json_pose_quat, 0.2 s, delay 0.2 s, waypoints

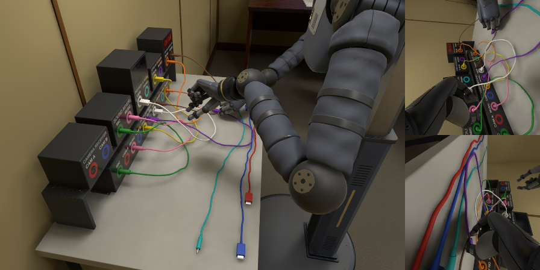R 375 -170 15, 73 -21 -65, 32 95 6, 7, tips 15 31 124, 15 63 125, 7 44 75, -10 40 66, -21 39 60. L 435 124 193, 71 26 -65, -35 94 -1, 15, tips 15 -26 124, 15 -68 125, 6 -43 74, -10 -41 66, -22 -39 60. Base. Camera 266 829 673, 15 -78 -61, -98 -18 0
{"right": {"position": [0.375, -0.170, 0.015], "rotation": [0.416, 0.157, 0.895, -0.042], "gripper": 0.007, "thumb": [0.015, 0.031, 0.124], "index": [0.015, 0.063, 0.125], "middle": [0.007, 0.044, 0.075], "ring": [-0.010, 0.040, 0.066], "little": [-0.021, 0.039, 0.060]}, "left": {"position": [0.435, 0.124, 0.193], "rotation": [0.412, -0.162, 0.894, 0.070], "gripper": 0.015, "thumb": [0.015, -0.026, 0.124], "index": [0.015, -0.068, 0.125], "middle": [0.006, -0.043, 0.074], "ring": [-0.010, -0.041, 0.066], "little": [-0.022, -0.039, 0.060]}, "base": [0.000, 0.000, 0.000]}

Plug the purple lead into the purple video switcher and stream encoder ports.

{"right": {"position": [0.374, -0.170, 0.014], "rotation": [0.416, 0.158, 0.895, -0.042], "gripper": 0.000, "thumb": [0.015, 0.036, 0.124], "index": [0.016, 0.059, 0.125]}, "left": {"position": [0.435, 0.123, 0.193], "rotation": [0.411, -0.165, 0.894, 0.072], "thumb": [0.015, -0.025, 0.124], "index": [0.016, -0.068, 0.125], "middle": [0.006, -0.044, 0.074], "ring": [-0.010, -0.041, 0.065], "little": [-0.021, -0.039, 0.060]}, "base": [0.000, 0.000, 0.001]}
